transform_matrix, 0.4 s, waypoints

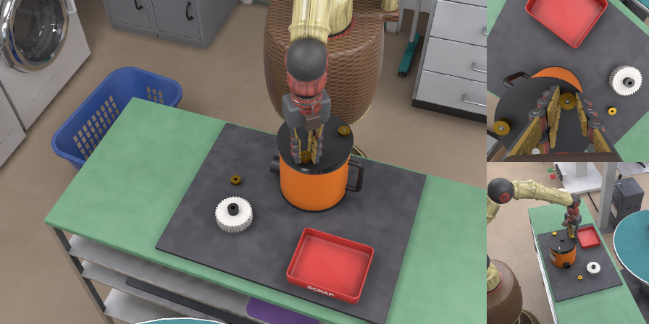R 608 -35 1081, 0 0 -100, 37 -93 0, 25. Base. Camera 1472 -16 2124, -62 -12 -78, -10 99 -7
matrix: 0.930 0.368 -0.001 0.608 0.368 -0.930 0.000 -0.035 -0.001 0.000 -1.000 1.081; gripper: 0.025
base: 0.000 0.000 0.000

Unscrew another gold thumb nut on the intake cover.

matrix: 0.216 0.976 -0.001 0.607 0.976 -0.216 -0.002 -0.035 -0.002 -0.001 -1.000 1.081; gripper: 0.016
